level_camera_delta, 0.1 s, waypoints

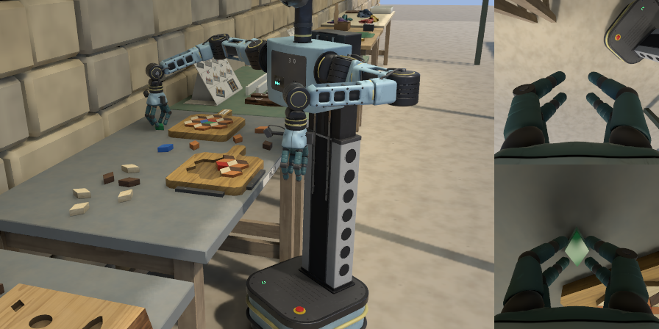R -393 641 2245, 0 100 0, 71 0 70, 24, tips 19 -20 131, 19 20 131, -19 21 131, -19 -19 131. L 127 557 1411, 0 100 0, 34 0 94, 31, tips 18 24 131, 19 -24 131, -19 -24 131, -19 24 131. Base. Camera 672, 0 35 94, 100 1 0

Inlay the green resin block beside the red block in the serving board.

R500501500500500500492t500505500i500495500m500496500r500506500 L500500500500501500501t500500500i500500500m500500500 B500500500
